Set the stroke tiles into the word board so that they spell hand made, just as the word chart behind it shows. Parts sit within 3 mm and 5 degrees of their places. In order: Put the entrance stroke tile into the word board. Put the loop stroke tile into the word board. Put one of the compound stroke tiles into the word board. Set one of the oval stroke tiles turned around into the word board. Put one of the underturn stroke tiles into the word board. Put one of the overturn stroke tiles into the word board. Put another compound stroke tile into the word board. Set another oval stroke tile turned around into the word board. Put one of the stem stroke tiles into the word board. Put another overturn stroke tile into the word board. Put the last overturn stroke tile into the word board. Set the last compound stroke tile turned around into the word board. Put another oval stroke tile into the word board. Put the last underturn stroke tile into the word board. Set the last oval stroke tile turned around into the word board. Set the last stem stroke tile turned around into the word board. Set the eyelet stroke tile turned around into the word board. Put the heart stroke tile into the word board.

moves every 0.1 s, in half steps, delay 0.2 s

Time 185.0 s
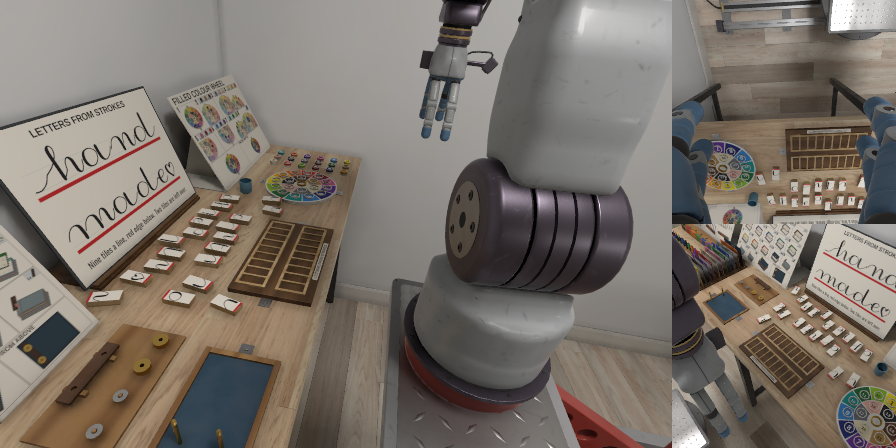C533 R556553433500600499483499402126t518426647i518574647m482574647r482426647e552444351

hold
B500495500
B500482500
B501466500
B501454500
B501452500
B501458500
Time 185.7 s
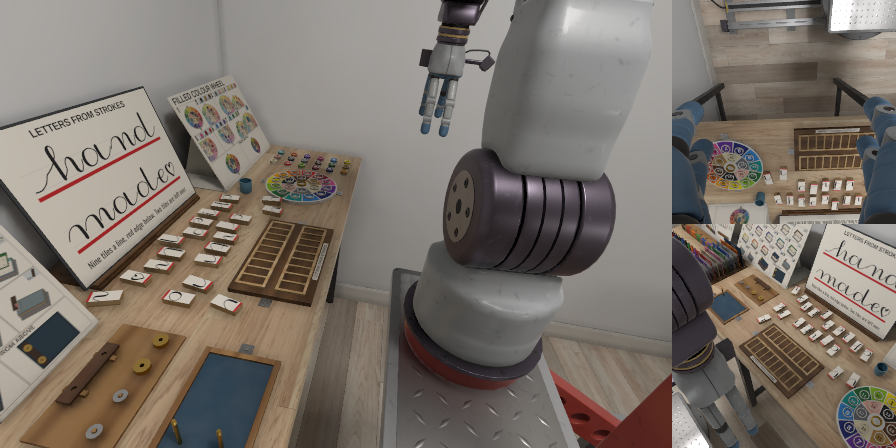C533 R558553445500600499483499402126t518426647i518574647m482574647r482426647e554444363

B500471500
hold
hold
hold
hold
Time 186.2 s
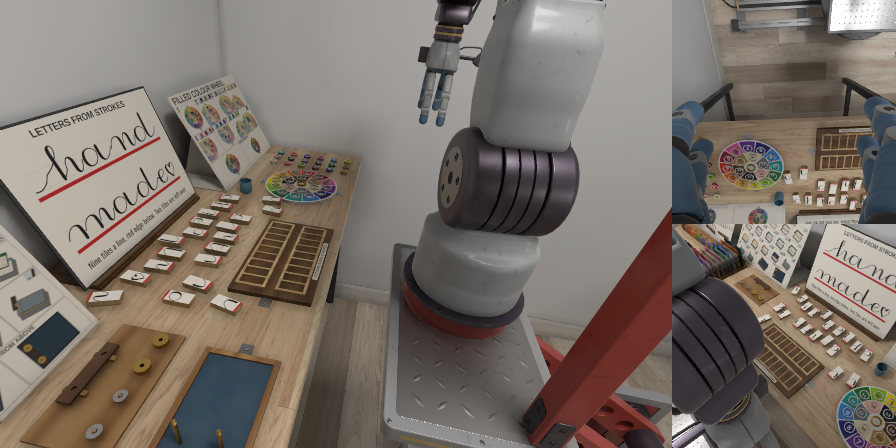C533 R560553458500600499483499402126t518426647i518574647m482574647r482426647e556444376

hold
hold
R487506496499504499500t500502500i500498500m500498500r500502500
R473512494500510497500t500505500i500495500m500495500r500505500
R456520489500518494500t500509500i500492500m500492500r500508500
R442524483498524493500t500510500i500490500m500490500r500510500
